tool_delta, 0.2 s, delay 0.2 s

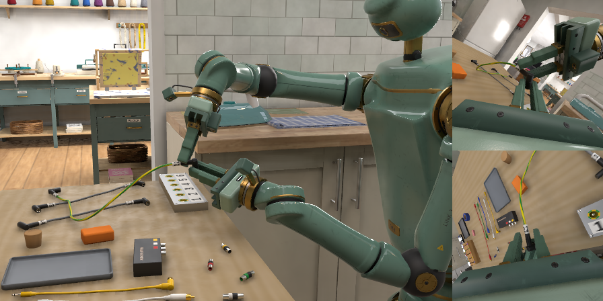R -86 243 1039, -31 85 -44, -1 46 89, 25. L -58 267 1043, -83 -20 52, 55 -42 72, 12. Camera 1192, 0 21 98, 100 -1 0

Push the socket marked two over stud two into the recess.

R501495497458501481500 L503494495499472534488
